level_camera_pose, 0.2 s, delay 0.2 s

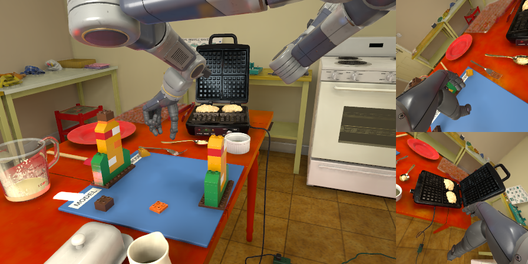R 356 174 1101, 0 100 0, -78 0 63, 96, tips 15 -12 123, 21 106 124, 4 106 125, -13 107 122, -28 104 102. L -103 288 760, 0 100 -1, 76 -1 -65, 44, tips 15 -18 124, 23 -76 125, 6 -76 125, -10 -41 66, -21 -40 59. Base. Camera 414, -1 35 94, 100 2 0
R589544525500600500422500563096t500500500i500500500m500500500r500500500l500500500 L474572440500600499576499435044t500500500i500500500m500500500r500500500l500500500 B500500500

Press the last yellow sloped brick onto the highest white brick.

R589544525500600500422500562096 L458583458500600500560500420044i499500500l500501501
